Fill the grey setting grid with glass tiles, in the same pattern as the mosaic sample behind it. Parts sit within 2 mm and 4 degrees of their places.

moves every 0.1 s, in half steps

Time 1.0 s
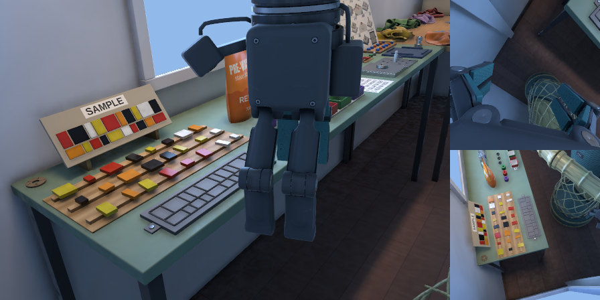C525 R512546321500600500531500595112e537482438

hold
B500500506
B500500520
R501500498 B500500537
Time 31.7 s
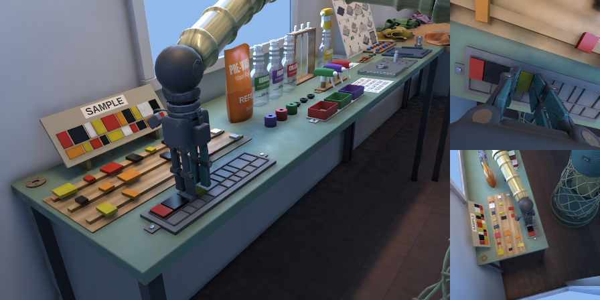C525 R476595417500600500563500577030e537502514

R450476527500498500500e500502500
R425478539500498500500e496508496
R409484549500496500500
R405488551
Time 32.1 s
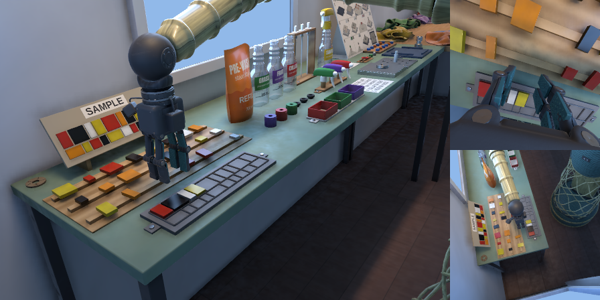C525 R461590425500600500562500579047e536503514

R405492551500498502500
R405496551500498502500
R405502551502496502500
R405504551
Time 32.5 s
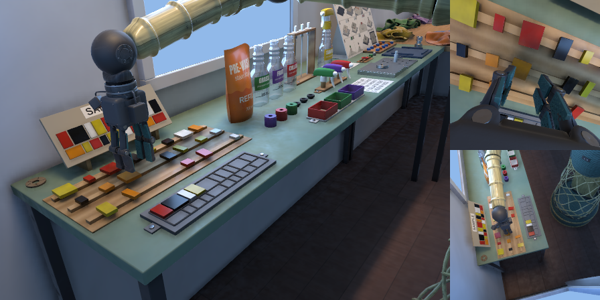C525 R441589436501600500560500580047e533506509

R415508543502498502500
R432512535500498502500
R456514523500496502500
R476512512
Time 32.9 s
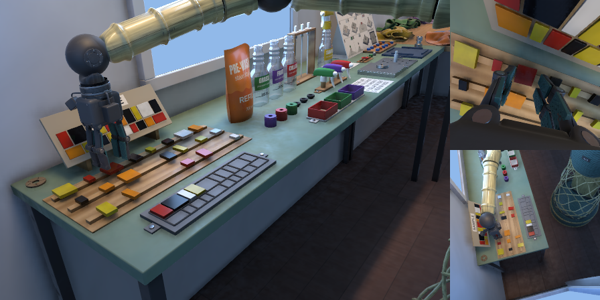C525 R426592444501600499558500581047e528510502

R492508504
hold
hold
hold
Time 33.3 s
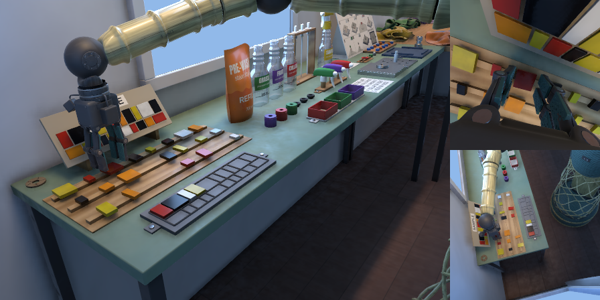C525 R425593445500600500558500582047e528511501

hold
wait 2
R500506498
R502512498
R502516498500502500500
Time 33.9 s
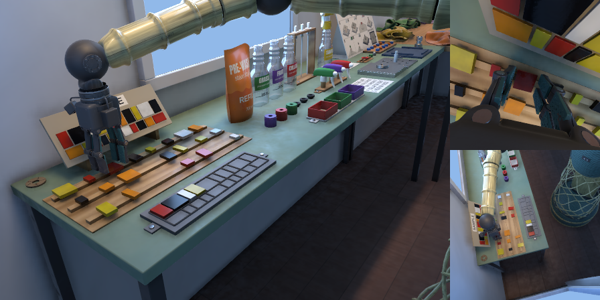C525 R425595445500600500558500581047e528512501

R500514500
hold
hold
R500498498500500500489
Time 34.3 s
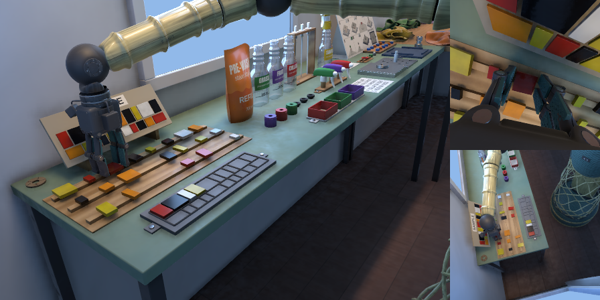C525 R425596445500600500559500581047e528513501

hold
hold
hold
R502498498
R510488496
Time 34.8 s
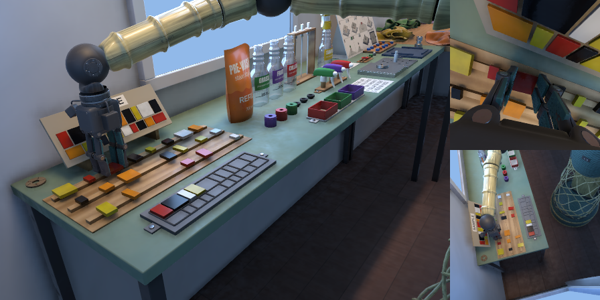C525 R425596445500600500559500581040e528513501

R522476492
R548470483500502500500
R572474473
R584482469500502500500
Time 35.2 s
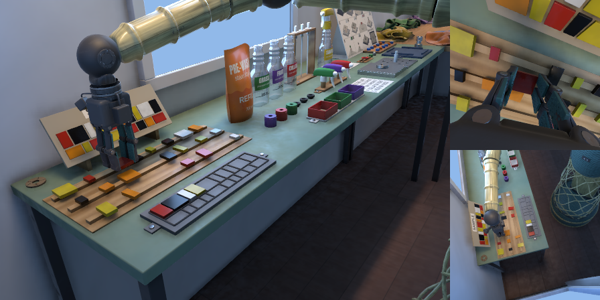C525 R435591441499600500559500580040e532507507

R586488469
R586494467500502498500e524486534
R586496467e522490530
R586500467500502498500e520494528
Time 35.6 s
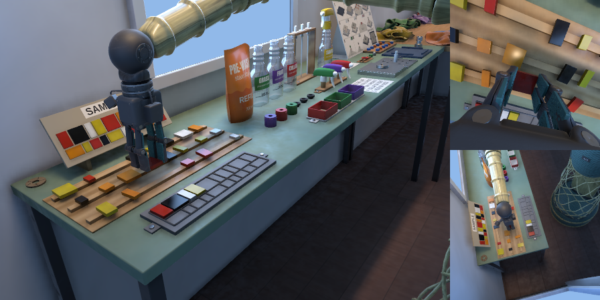C525 R453589434499600501561500580040e537503515

R586502467500504498500
R588506467
R586508469
R578512471498502498500
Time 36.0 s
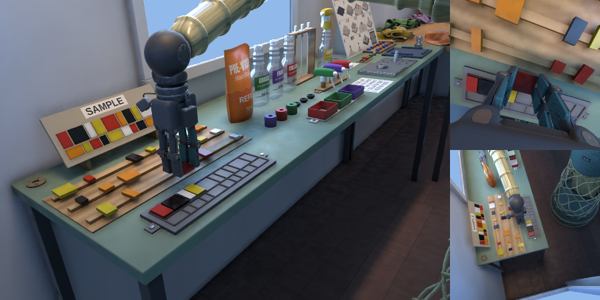C525 R472590427499600501562500579040e541501520

R566514475
R546514483500502498500
R524512488
R510506494
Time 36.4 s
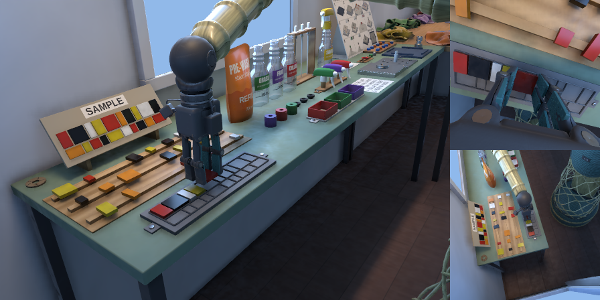C525 R482593423499600500563500578040e542501521

hold
R500500500
hold
hold
hold
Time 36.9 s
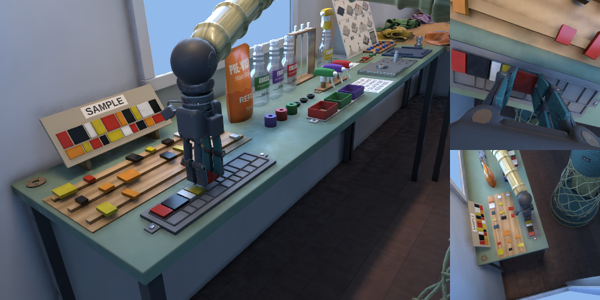C525 R483594423500600500563500578040e542501521

hold
R500504500500502500500
R500508500
R500510500
R500508498500500500510
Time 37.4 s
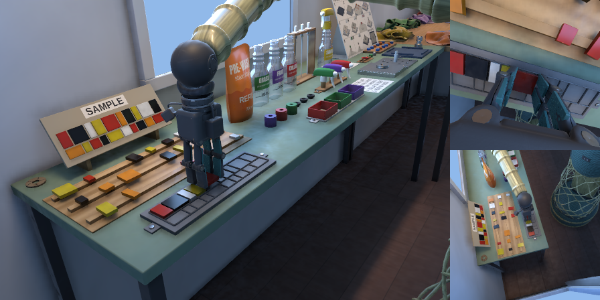C525 R483595423500600500564500577040e542502521

R500504498500500500505
hold
hold
R500498500
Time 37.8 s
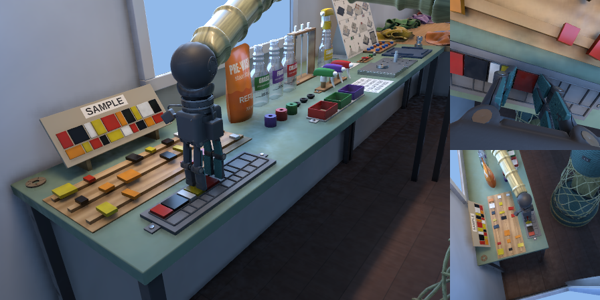C525 R483596423500600500564500577045e541502521

R492488498500498500500
R478476494500496500479
R452474487500496500500
R428476483500496500500
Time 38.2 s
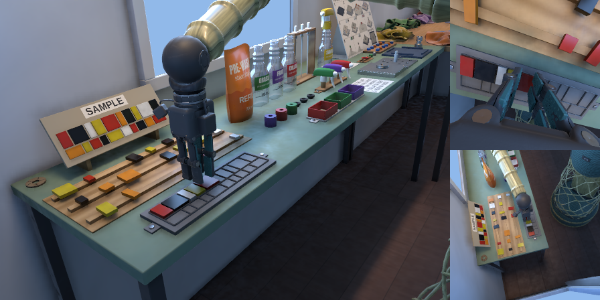C525 R477592422500600500562500578024e540501518

R418484479500496500500e469508456
R416490481500496502500
R416496481500496502500
R416500479500496502500
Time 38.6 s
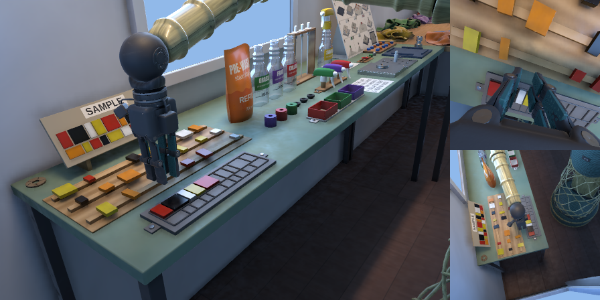C525 R459589418500600500560500580024e533503508

R422508481500496502500
R432514483500496502500
R454516489502496502500
R478514494502496502500
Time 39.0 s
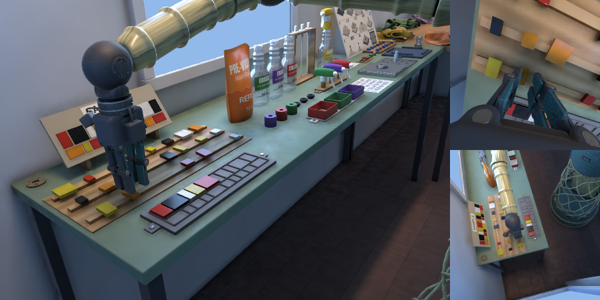C525 R445592414500600500557500582024e527506497

R494508498
R498502498
hold
hold
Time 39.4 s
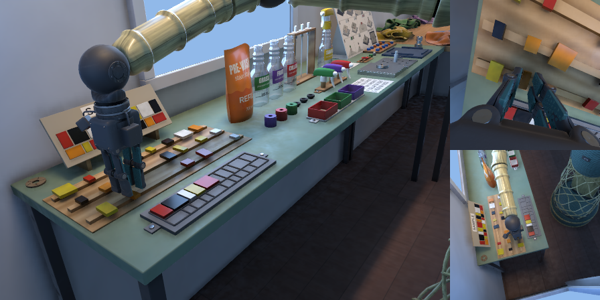C525 R444593414500600500556500583024e526507496

R502500502
hold
hold
hold
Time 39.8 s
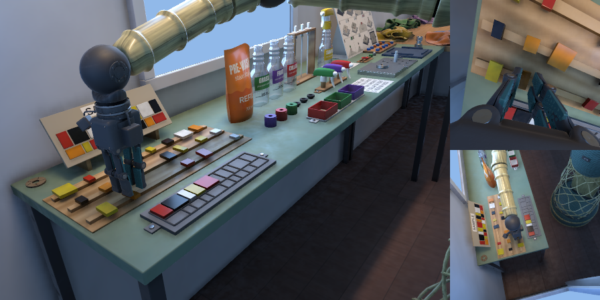C525 R444593414499600500556500583024e526507497

R500506500
R500512500
R500516500
R500514498
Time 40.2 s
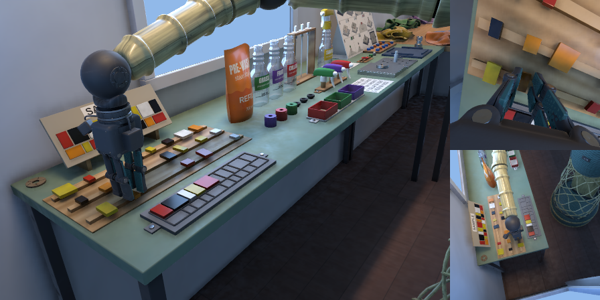C525 R444596414500600501556500583024e526508497

hold
R500500500
R500498500500500500489
hold
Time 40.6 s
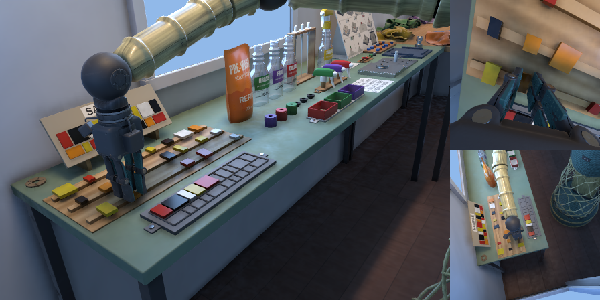C525 R444596414500600500556500583016e526508496

hold
hold
R502498500
R510486502
R522474508500502500500
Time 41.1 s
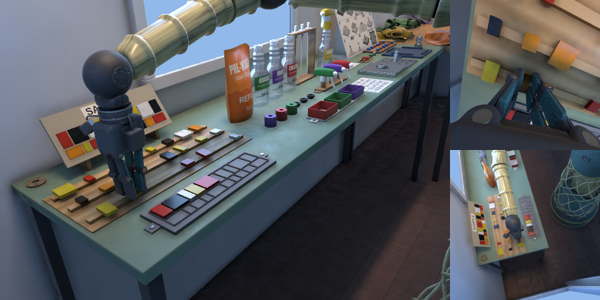C525 R445594415499600501557500582017e526508497

R550468517500504500500
R580474527500506500500
R596482533
R602490533498504498500e545490573
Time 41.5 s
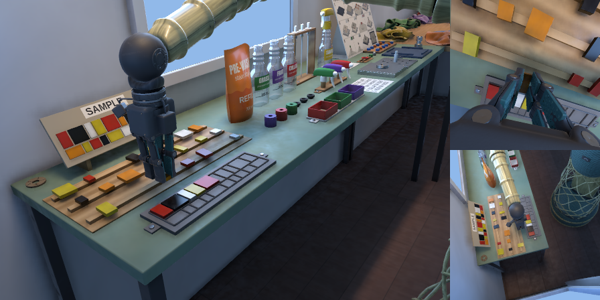C525 R462589421498600500559501581017e534502510

R602500531e547494571
R602508535500504496500e547498567
R590512533
R576516527500504498500
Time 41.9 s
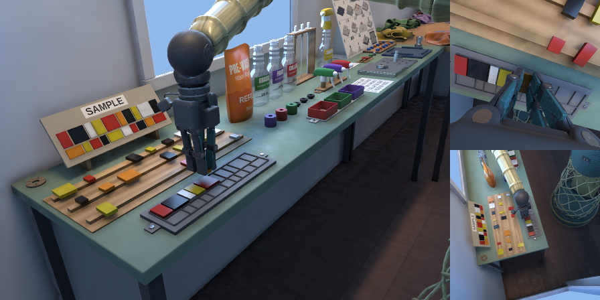C525 R483591427499600500561501579017e544501524

R548516515500504498500
R526514506500504498500
R510510502
hold
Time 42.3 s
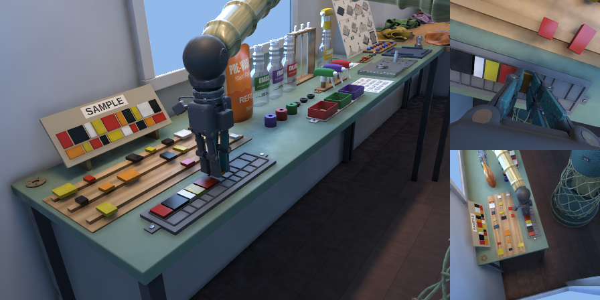C525 R488594429500600500563500577017e547502528

hold
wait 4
R500504498
R500508498
R500510500
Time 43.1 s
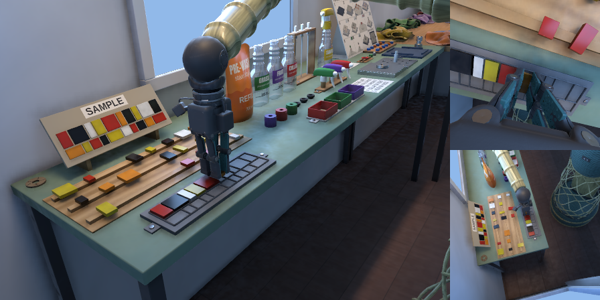C525 R488595429500600500563500577017e547502528

R500506502500500500510
R500502500500500500505
hold
hold
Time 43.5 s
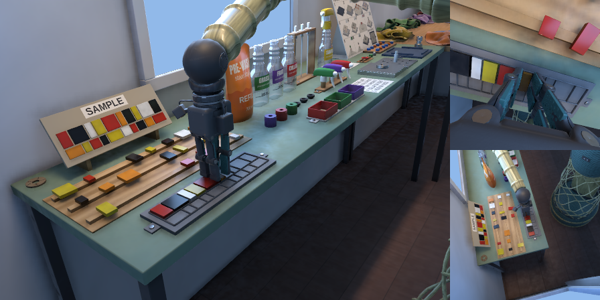C525 R488596429500600500563500577022e547502527

R500498500
R494488508500502500500
R482478516500502500510
R462474533500502500500
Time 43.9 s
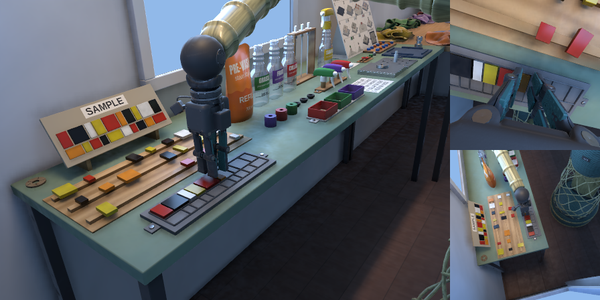C525 R486593431500600500564500577024e547501528

R445476549502504500500
R435484559
R435492561500502500500
R433496561500504500500e504514508
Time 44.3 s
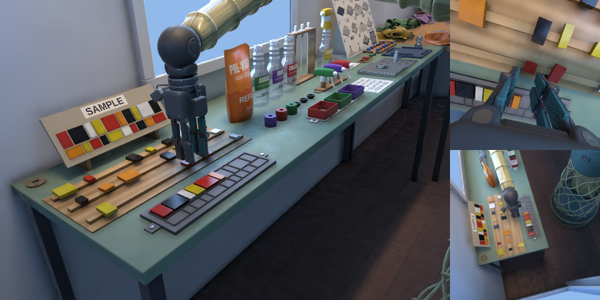C525 R473590443500600500566500576032e549501530

R433500559
R439508553500502502500
R447512547500502502500
R468514532502504502500
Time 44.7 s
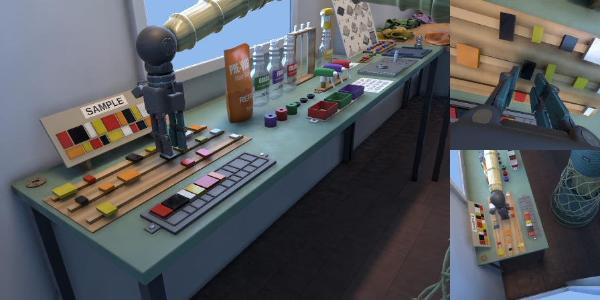C525 R459591455500600499567500574032e549504530

R484514514
R494508502
hold
hold
